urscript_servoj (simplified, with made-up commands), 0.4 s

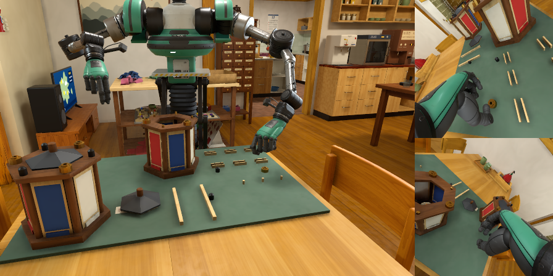R joints 27 65 -32 119 55 -62 23, 460 -240 276, 0 0 -100, 94 34 0, 16, tips 15 31 124, 24 62 125, 6 62 125, -10 40 66, -21 39 60. L joints 61 55 -94 64 132 -38 -79, 496 324 75, 0 0 -100, -54 84 0, 24, tips 17 -20 107, 17 -74 108, 6 -43 74, -10 -40 66, -21 -39 60. Torso joints 370. Base. Camera 1404 95 468, -94 2 -34, 2 100 0
right: servoj([0.4722, 1.1381, -0.5659, 2.0808, 0.9578, -1.0861, 0.3971])
right: rq_move(213)
right: set_thumb([0.015, 0.031, 0.124])
right: set_index([0.024, 0.062, 0.125])
right: set_middle([0.006, 0.062, 0.125])
right: set_ring([-0.010, 0.040, 0.066])
right: set_little([-0.021, 0.039, 0.060])
left: servoj([1.0568, 0.9585, -1.6395, 1.1181, 2.2982, -0.6622, -1.3708])
left: rq_move(192)
left: set_thumb([0.017, -0.020, 0.107])
left: set_index([0.017, -0.074, 0.108])
left: set_middle([0.006, -0.043, 0.074])
left: set_ring([-0.010, -0.040, 0.066])
left: set_little([-0.021, -0.039, 0.060])
set_torso([0.370])
set_base([0.000, 0.000, 0.0000])

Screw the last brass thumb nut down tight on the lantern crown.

right: rq_move(212)
right: set_index([0.024, 0.062, 0.126])
right: set_ring([-0.010, 0.041, 0.066])
left: servoj([1.0435, 0.9570, -1.6827, 1.1435, 2.2538, -0.4776, -1.1643])
left: set_index([0.017, -0.074, 0.107])
left: set_ring([-0.010, -0.041, 0.065])
set_base([0.000, 0.000, 0.0002])
